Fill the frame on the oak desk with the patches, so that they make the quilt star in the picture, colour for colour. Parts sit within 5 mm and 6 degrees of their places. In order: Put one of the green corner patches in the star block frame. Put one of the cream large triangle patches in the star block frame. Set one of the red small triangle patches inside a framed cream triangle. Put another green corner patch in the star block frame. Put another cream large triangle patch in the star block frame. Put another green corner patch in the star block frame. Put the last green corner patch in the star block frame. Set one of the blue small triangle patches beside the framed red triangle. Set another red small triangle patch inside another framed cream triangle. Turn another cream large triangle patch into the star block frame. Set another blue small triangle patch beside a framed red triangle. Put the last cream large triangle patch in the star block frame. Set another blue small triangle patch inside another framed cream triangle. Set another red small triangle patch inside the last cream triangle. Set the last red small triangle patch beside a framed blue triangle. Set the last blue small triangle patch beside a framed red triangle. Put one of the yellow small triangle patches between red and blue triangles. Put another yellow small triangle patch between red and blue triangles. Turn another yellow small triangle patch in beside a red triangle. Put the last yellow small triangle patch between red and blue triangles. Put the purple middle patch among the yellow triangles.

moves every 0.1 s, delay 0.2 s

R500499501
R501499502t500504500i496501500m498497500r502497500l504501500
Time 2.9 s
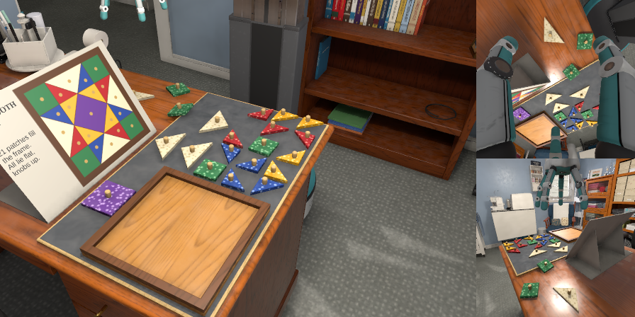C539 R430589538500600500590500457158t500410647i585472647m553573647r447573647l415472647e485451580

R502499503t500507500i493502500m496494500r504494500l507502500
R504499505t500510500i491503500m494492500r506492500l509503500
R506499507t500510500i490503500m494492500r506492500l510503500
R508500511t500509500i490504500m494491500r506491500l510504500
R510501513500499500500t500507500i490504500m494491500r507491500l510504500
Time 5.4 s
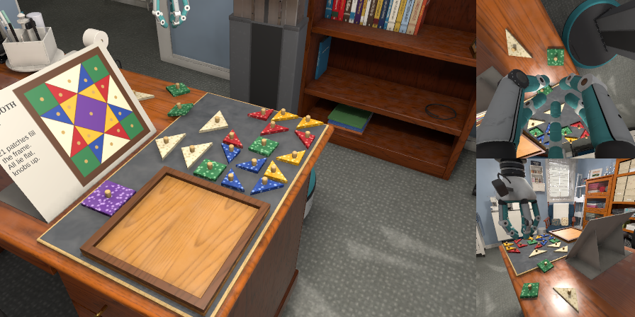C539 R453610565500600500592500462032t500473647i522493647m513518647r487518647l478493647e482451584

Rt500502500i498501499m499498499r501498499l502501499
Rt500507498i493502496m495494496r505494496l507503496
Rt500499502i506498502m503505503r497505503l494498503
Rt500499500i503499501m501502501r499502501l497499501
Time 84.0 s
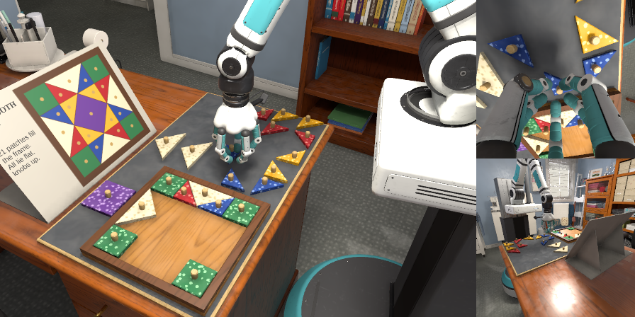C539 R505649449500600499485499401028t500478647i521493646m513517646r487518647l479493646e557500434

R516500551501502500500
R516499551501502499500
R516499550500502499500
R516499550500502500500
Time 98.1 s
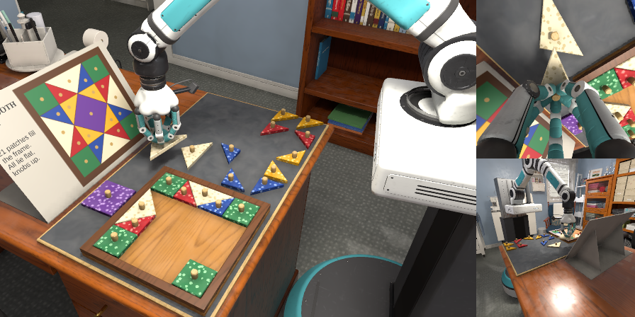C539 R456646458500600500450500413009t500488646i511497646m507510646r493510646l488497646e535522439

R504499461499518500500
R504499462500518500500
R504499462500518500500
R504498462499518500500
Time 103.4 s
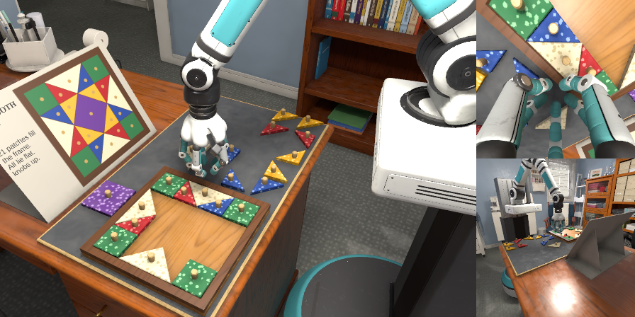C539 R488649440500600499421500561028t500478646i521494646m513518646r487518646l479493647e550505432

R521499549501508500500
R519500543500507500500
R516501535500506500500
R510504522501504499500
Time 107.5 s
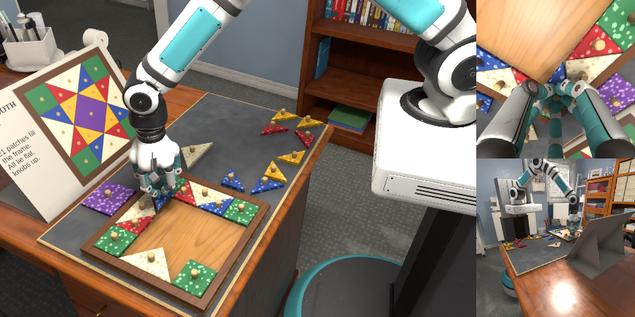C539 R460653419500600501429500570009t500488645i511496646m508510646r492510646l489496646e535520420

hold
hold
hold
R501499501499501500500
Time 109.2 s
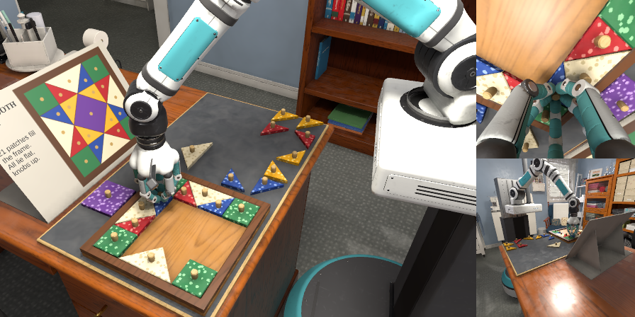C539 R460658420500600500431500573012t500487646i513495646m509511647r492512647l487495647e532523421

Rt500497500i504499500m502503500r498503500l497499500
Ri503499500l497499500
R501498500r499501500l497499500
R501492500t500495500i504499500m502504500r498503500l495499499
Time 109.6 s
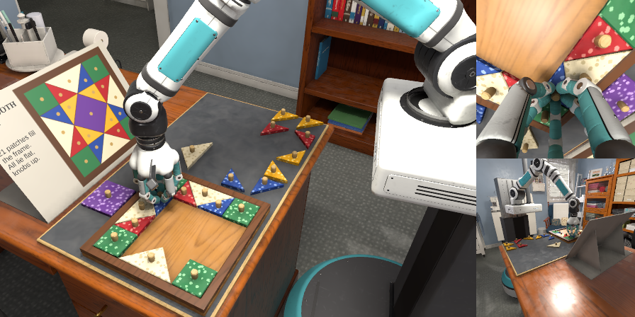C539 R460658420500600500431500573016t500484646i515495646m510513647r490513646l485495647e532524421

R502485503t500495501i504499501r498503500l495499500
R505479514500504500500m502503500
R509477527500508500500
R513485540500510500500
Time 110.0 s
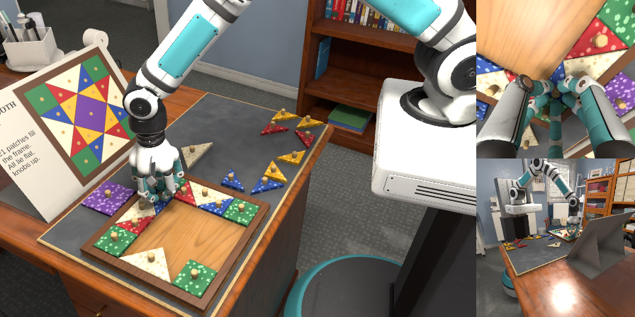C539 R460655420500600500431500573024t500480646i519494646m512516646r488516646l481494646e533522421

R514495549500511500500
R515499552500511500500
R515499551500512500500
R515499551501512500500
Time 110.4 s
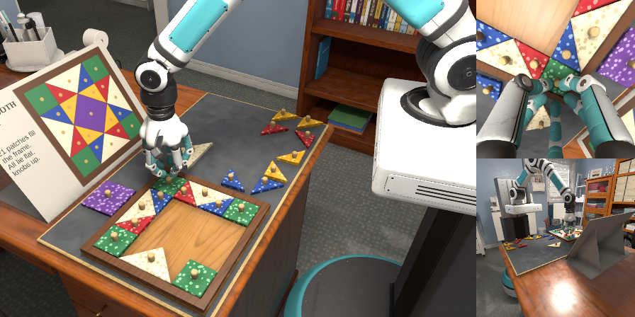C539 R464649436500600500443500582027t500478647i520494647m513518646r487517646l479493647e538516429

R515499549501511500500
R514500543500509500500
R511501535500508500500
R507504522501506500500
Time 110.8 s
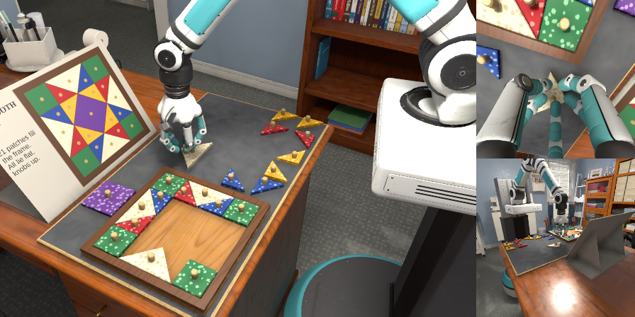C539 R471649459500600500458500591027t500478647i520494647m513518646r487517646l479493647e541515440

R504506510501503500500
R502504503
R501500501
hold
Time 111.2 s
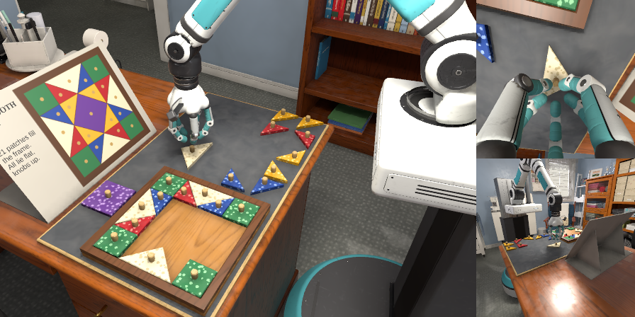C539 R474651469500600500466500594027t500478647i520494647m513518646r487517646l479493647e542516445

hold
R501509500
R501518501t500502500i498500500m499499500r501499500l502500500
R501521501t500505500i495501500m497496500r503496500l505501500
R501518501t500505500
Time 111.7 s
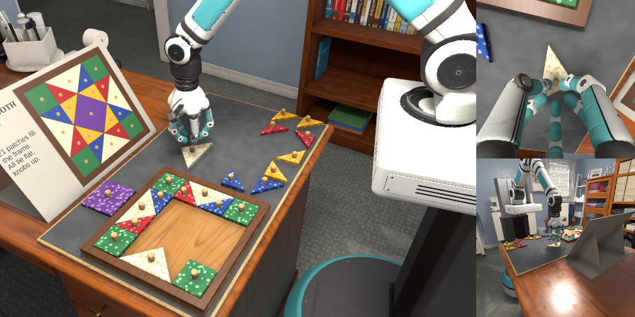C539 R474653469500600500466500594027t500478647i520494647m513518646r487517646l479493647e541517445

R501511500t500505500i495502500m497496500r503496500l505502500
R501504500t500505500i495502500m497496500r503496500l505502500
R501501500t500505500i495502500m497496500r503496500l505502500
Rt500505500i495502500m497496500r503496500l505502500
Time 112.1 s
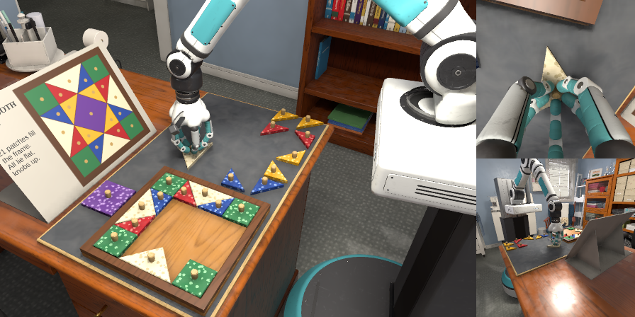C539 R474661470500600500466500594018t500483647i516494647m510514647r490514646l483494647e538522446

Rm497495500l506502500
Rt500503498i495502497m498496498r502497498l504501498
R501499501t500508495i489504493m493491493r507491493l511503493
R501493501t500513492i482506488m490486488r511485489l517505488
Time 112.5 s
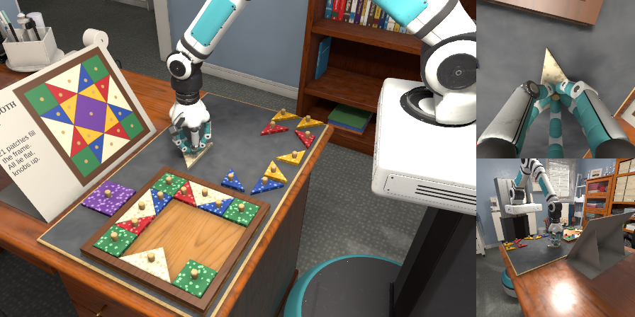C539 R474661470500600500466500594011t500487648i513496648m508511648r492511648l487496648e537522446

R502483499t500514492i481506487m489485487r511484488l518506487
R504471491t500513492m489485488
R506464480
R510471465i482506488
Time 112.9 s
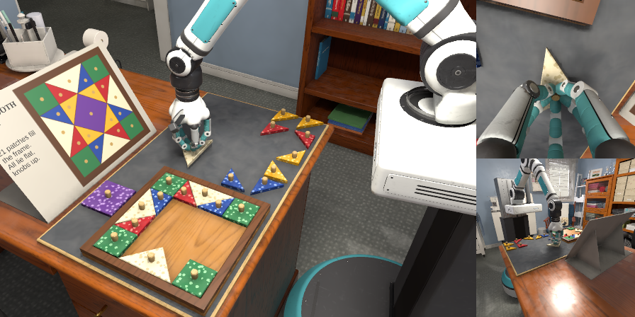C539 R474658470500600500466500594009t500488647i511496647m507510646r493510646l489496647e539520446

R514483454r511485489
R515492449
R515497447
R515499447
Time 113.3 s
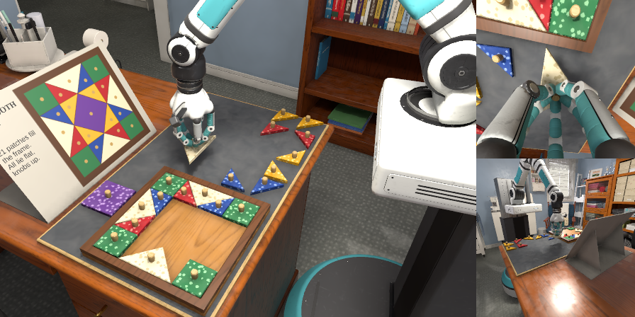C539 R478647455500600501466499594009t500489646i511496646m507510646r492510646l489496646e546510437

R516499448
R516499448
R516500448499499500500
R515499448
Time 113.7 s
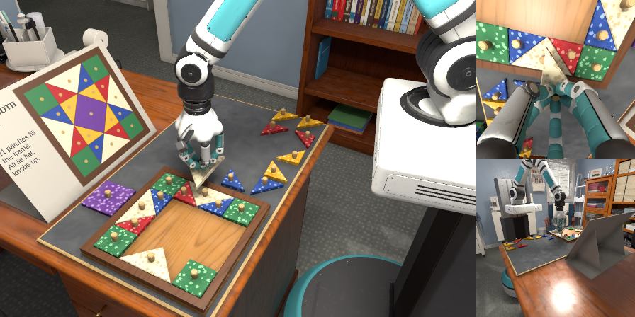C539 R484646431500600501466499594009t500489646i511496646m507510646r492510646l489496646e550505426

R516499447
R516499447
R515501450
R512508459
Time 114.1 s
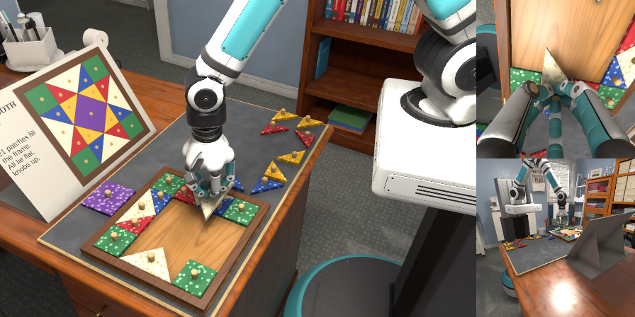C539 R490646407500600501465499594009t500489646i511496646m507510646r492510646l489496646e553503415

R509514469
R505515483
R503512495
R502506500
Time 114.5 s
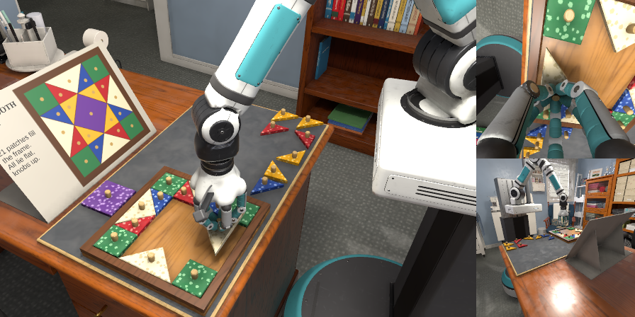C539 R496650388500600501465499594009t500489646i511496646m507510646r492510646l489496646e553504406

hold
hold
Rm489486489r512485488l517506489
R501500501
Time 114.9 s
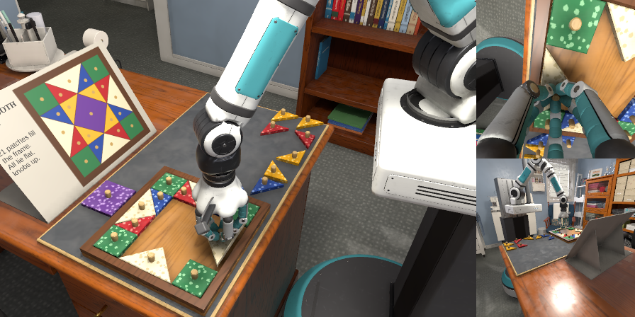C539 R496653387500600500465500594009t500489646i511496646m507510646r492510646l489496646e551506404

R500503501
R500507500500501500500
R501508500
R502507500t500509495i486504492m492489492r509489492l513504492
R502504500t500503499i495501498m497496498r503496498l505501498
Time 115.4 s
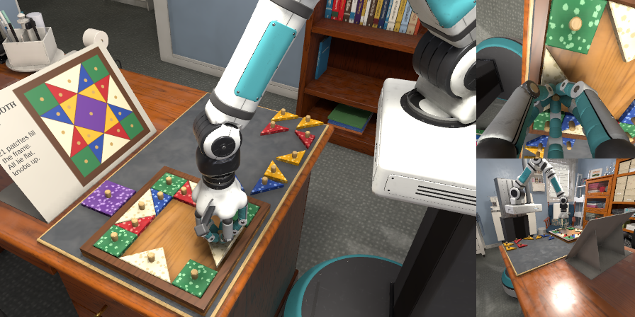C539 R496655387500600500466500594009t500489646i511496646m507510646r492510646l489496646e549507404

R502502500t500499500i501500500m500501500r500501500l499500500
R502501500
Rt500499499m500501499r500501499l499500499
Ri500500499m500500499r500500499
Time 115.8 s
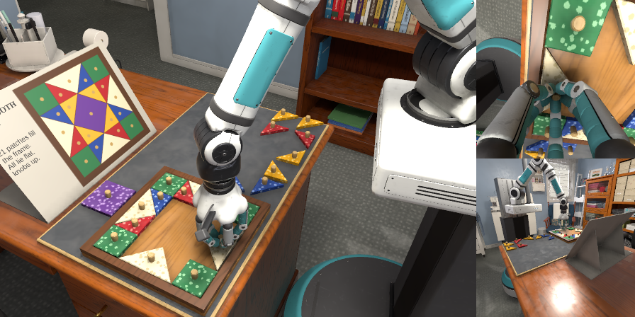C539 R496658387500600500466500594011t500487647i512496647m508511647r492511647l488496647e548509403

Rt500497499i502499499m502502499r498502499l498499499
Rt500496500i504498500m503503500r497503500l496499500
Rt500497500i504498500m502503500r497503500
Rt500498500i503499500m501502500r499502500
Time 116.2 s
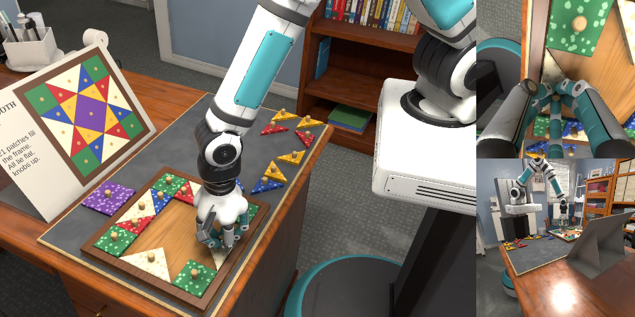C539 R496658387500600500466500594014t500486646i513496647m509512646r491512646l486496646e548509403

R501498500t500498500i503500500l498499500
R501493500t500495500i504499500m502503500r498503500l496498500
R502487502500501500500
R506481511500503500500
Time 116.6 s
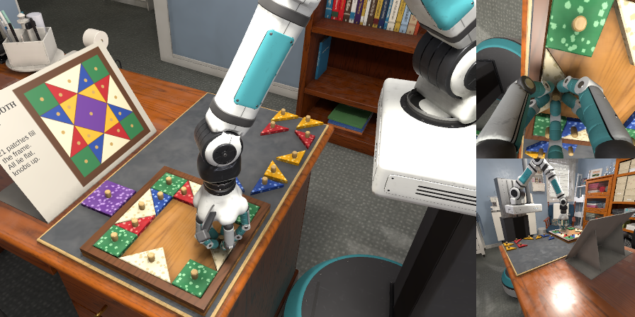C539 R496658386500600500466500594020t500483646i517494646m511515646r489515646l483495646e548509403

R511478521500505500500
R517484532500508500500
R521494540500509500500
R523499544500509500500
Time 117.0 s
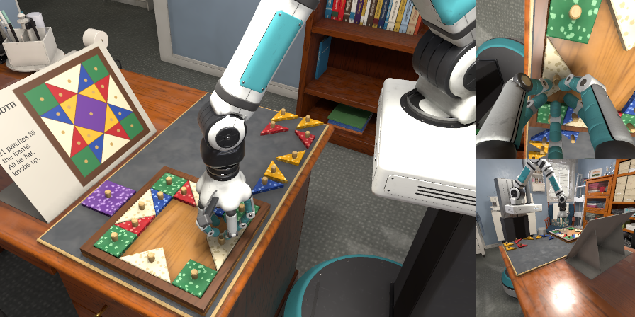C539 R499651391500600500470500595028t500478646i520493646m513518646r487518646l479493646e554503407

R523499544500509500500
R523499544500510500500
R523499544501510500500
R523499543501509500500
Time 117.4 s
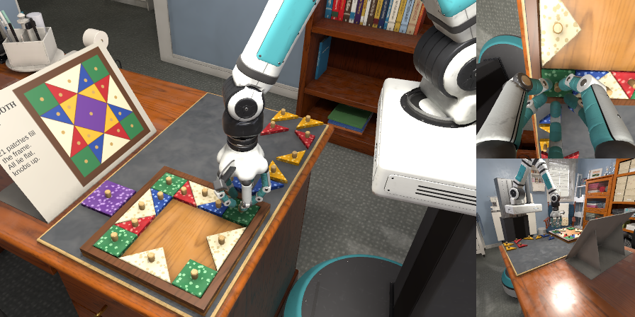C539 R508649409500600499484501599028t500478646i521493647m513518646r487518646l479493646e559498416

R522500541501508500500
R519501535501507500500
R515501527501506500500
R509503517500504500500
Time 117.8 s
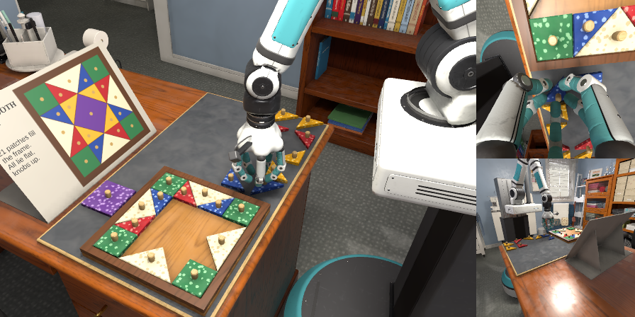C539 R519649430500600500500500600028t500478646i521493647m513518646r487518646l479493646e564495427

R505506508500503499500
R502504503
hold
hold
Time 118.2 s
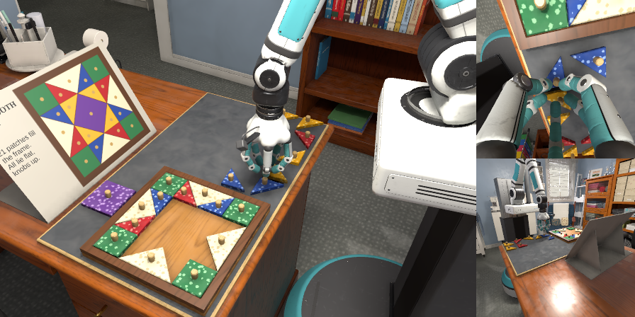C539 R522651436500600499505501600028t500478646i521493647m513518646r487518646l479493646e564496429

R501509501
R501519501t500501500i499500500m500499500r501499500l501501500
R501521501t500504500i495502500m498497500r503497500l504502500
R501518501
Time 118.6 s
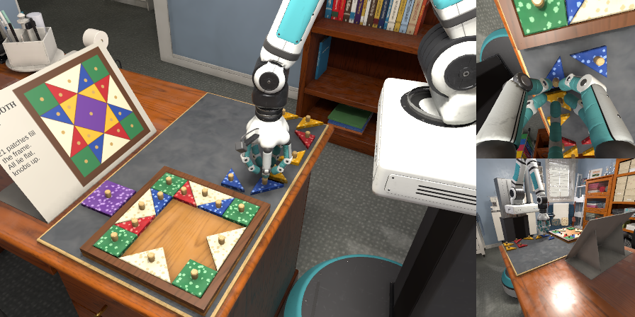C539 R522653436500600500506500600028t500478646i521493647m513518646r487518646l479493646e562497430

R501511501t500504500i495502500m497497500r503496500l505501500
R501505500t500504500i495502500m497497500r502496500l505501500
Rt500504500i495501500m498497500r502496500l505501500
Rt500504500i495501500m498496500r503496500l505502500
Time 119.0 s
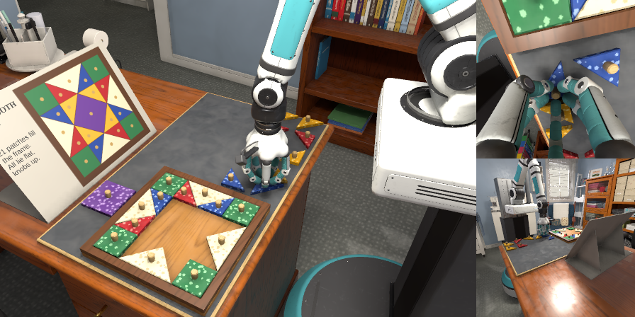C539 R522661437501600500506500600021t500482646i516495647m511515646r489515646l483495647e554502431

Rt500504500i494502500m498496500r503496500l505502500
Rt500504500i499500499m497496500r501500500l503501500
R501498501t500504500m498498500l500500499
R501492501t500504498i491503495m496495496r505493496l508503495
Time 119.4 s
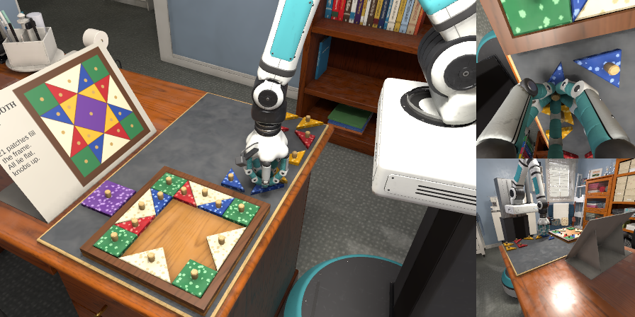C539 R522662437501600500506500600013t500486646i512496648m509512647r491512647l487496647e554502431

R500484500t500508494i484505491m492489491r509487491l515505490
R494472495t500511492i480507488m489484487r513482487l520506487
R485465488
R472471479m490486489r512484488
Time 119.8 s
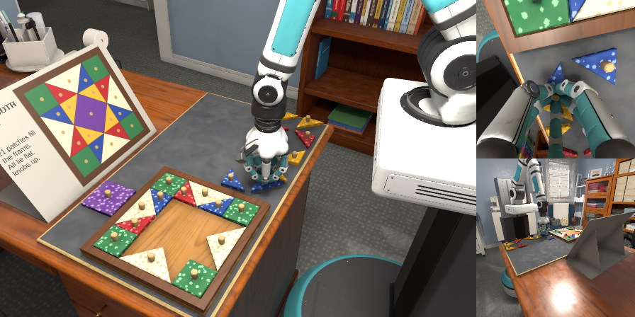C539 R522658437500600500506500600010t500488646i511496647m508511646r492511647l488496647e557500430

R462483472500500500500l518507488
R457493468
R457498468500501500500
R457499468
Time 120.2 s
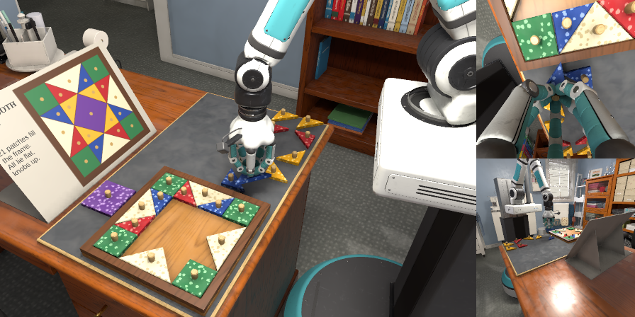C539 R510646428500600500506500600009t500489645i511496647m508510646r492510646l489496646e562496424

R457499468
R457499468
R457499468499501501500
R457499468
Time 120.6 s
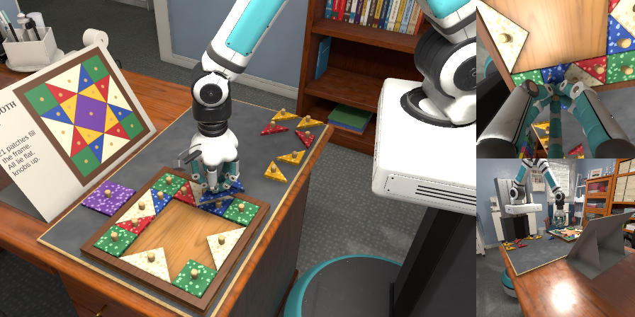C539 R490646413501600501506499600009t500489645i511496647m508510646r492510646l488496646e552503418

R457499468
R458500468
R459502469
R466508474499501501500
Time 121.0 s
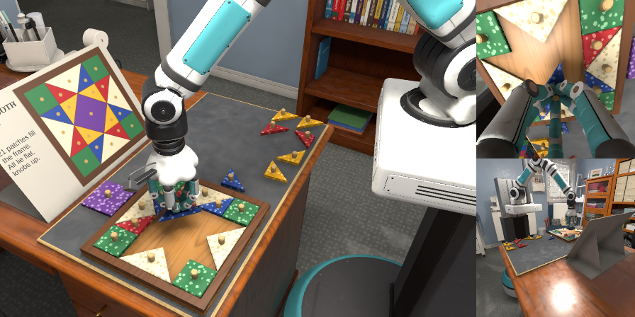C539 R470646399501600501507499600009t500489645i511496647m508510646r492510646l489496646e542512411

R476514482
R488515491
R496512497
R500506500
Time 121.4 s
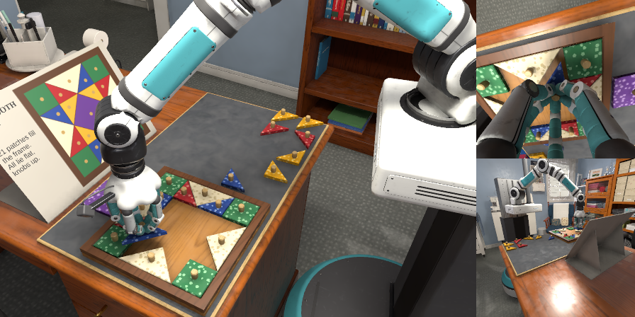C539 R455650387501600500508500600009t500489645i511496647m508510646r492510646l489496646e533525405

hold
hold
hold
hold
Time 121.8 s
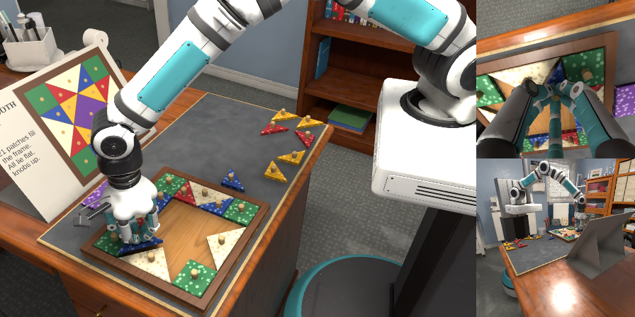C539 R454654386500600500508500600009t500489645i511496647m508510646r492510646l489496646e532527405

hold
R501498501
hold
Ri483508489m489487489l518506489
R501499501
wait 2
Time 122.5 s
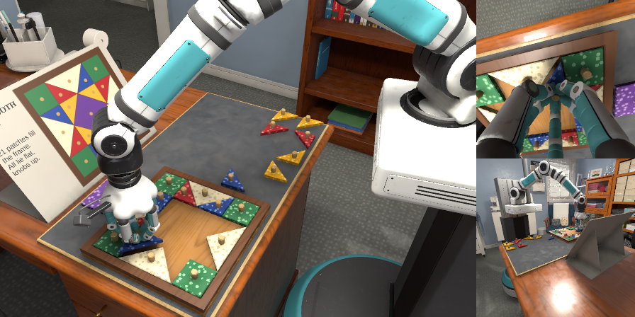C539 R454654386500600500508500600009t500489645i511496647m508510646r492510646l489496646e532527405

R501503500
R501508500
R501508500500501500500
R501506500t500508495i487506492m491489492r510488491l513505492
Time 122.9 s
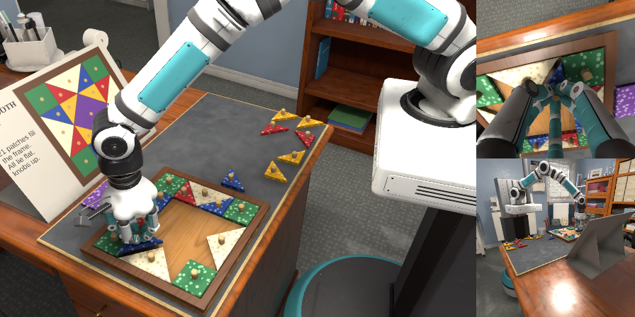C539 R453655386500600500508500600009t500489645i511496647m508510646r492510646l489496646e531528405

R500504499t500503499i495502498m497496498r504496498l505502498
R499503498t500499500i501500500m500501500r500501500l499500500
R499501499
Rt500499499m500500499r500500499
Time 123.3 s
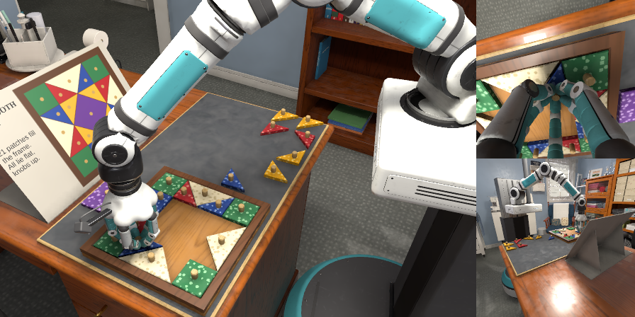C539 R453658386500600500509500600010t500488646i511496647m508511646r492511647l488496647e530530404

Ri501500499m501500499r500500499l500500499
Rt500497500i503499500m502502500r498502500l498499500
Rt500496500i504499499m502503499r498503499l497499499
Rt500497500i503499500m502503500l497499500
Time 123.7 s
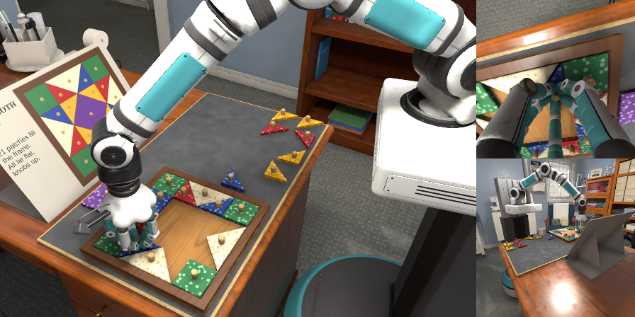C539 R453658385500600500509500600013t500487645i513496647m509512646r491512647l487496647e530531404

R501498501t500499500i503499500m501501500r499501500l497499500
R501492501t500496501i505498501m502504501r498503501l495498501
R503484503t500495501i505498500m502503501r498503501
R510478513l496499500
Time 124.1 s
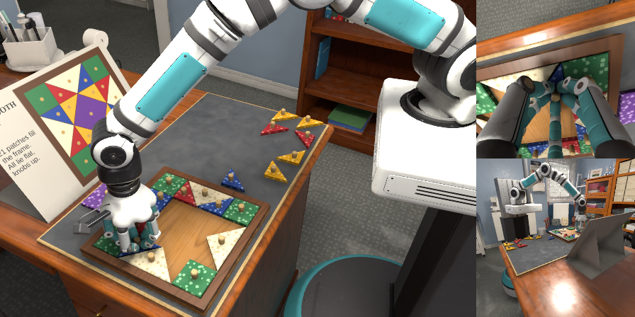C539 R453658386500600500509500600019t500483645i516495647m511514646r489515646l483494646e530531404

R518477525
R525485536i501500500
R530495543
R532499545
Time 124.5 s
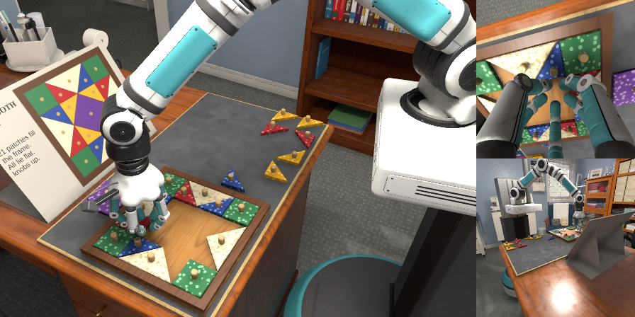C539 R458649393499600500509500600027t500479646i521493646m512517646r487517647l479493647e534523407

R532499545
R532499545
R532499545
R531499545
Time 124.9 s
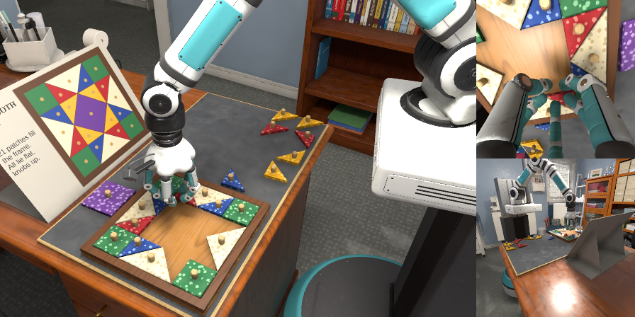C539 R472649413499600499509501600027t500478646i521493646m512517647r487517647l479493647e541513417

R531499545
R532499545
R532499545
R532499545
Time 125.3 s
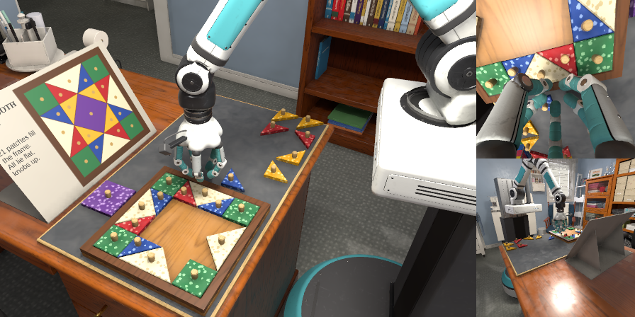C539 R485649433500600499509501600027t500478646i521493646m512517647r487517647l479493647e547507426

R532499545
R532499545
R531499545
R532499545
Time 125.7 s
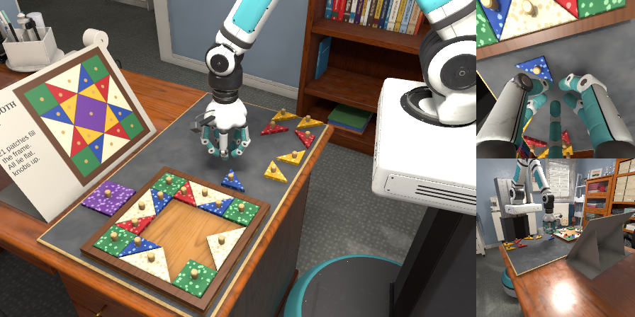C539 R499649453499600499509501600027t500478646i521493646m512517647r487517647l479493647e554503436

R532499545
R531499545
R532500545501501499500
R532499545
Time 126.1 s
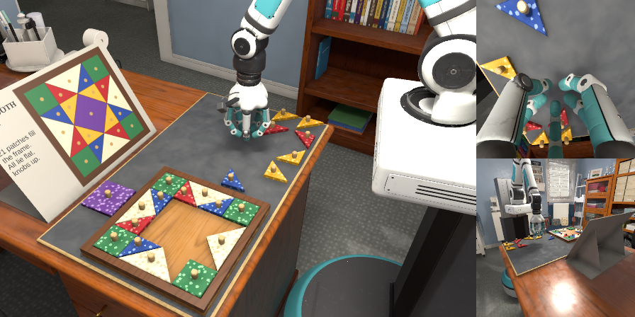C539 R513649473499600499509501600027t500478646i521493646m512517647r487517647l479493647e561501445

R530499543
R526500538
R522501531
R514504520
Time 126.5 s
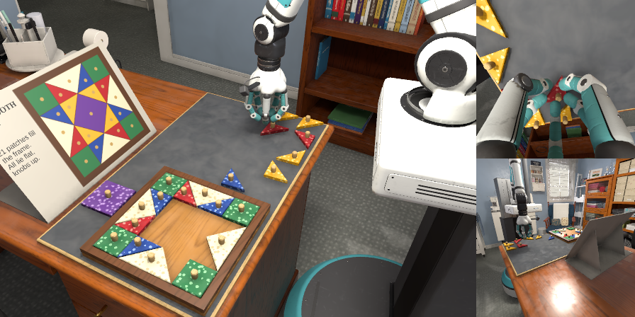C539 R527649492500600499510501599027t500478646i521493646m512517647r487517647l479493647e567501454

R507506510
R503504503
hold
hold
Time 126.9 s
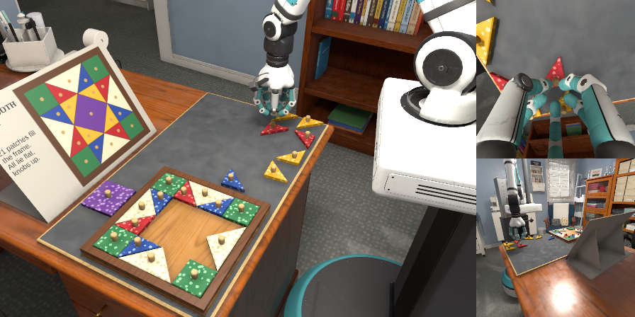C539 R532651500500600500510500600027t500478646i521493646m512517647r487517647l479493647e569502460

hold
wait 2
R501500499
hold
hold
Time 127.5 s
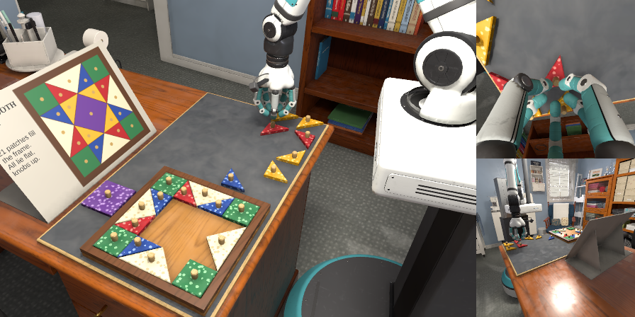C539 R532651500500600500510500599027t500478646i521493646m512517647r487517647l479493647e569503460

hold
R500509500
R500518500t500501500i499500500m499499500r502498500l502500500
R500521500t500505500i496501500m497496500r504496500l505501500
R501518500r504495500
